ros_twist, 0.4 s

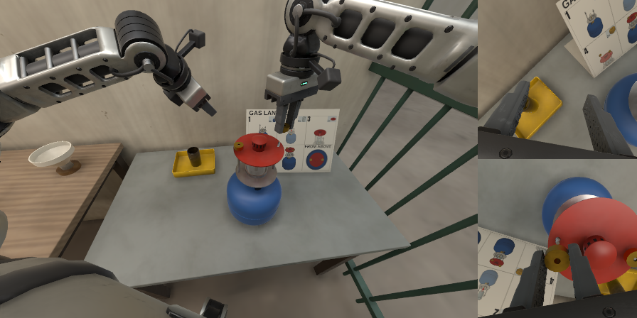R 473 14 391, -1 -1 -100, -76 65 0, 25. L 496 239 406, 66 -6 -75, -47 -81 -35, 59. Base. Head 17 45. Camera 118 24 611, 68 20 -71, 29 -96 0

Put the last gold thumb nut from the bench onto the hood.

right_twist: {linear: {x: 0.003, y: 0.010, z: -0.023}, angular: {x: 0.02, y: 0.00, z: 0.11}}
right_gripper: {position: 0.015}
left_twist: {linear: {x: 0.023, y: 0.042, z: 0.006}, angular: {x: -0.82, y: -0.18, z: 0.80}}
left_gripper: {position: 0.059}
cmd_vel: {linear: {x: 0.000, y: 0.000}, angular: {z: 0.000}}
head: {pan: 0.00, tilt: 0.00}
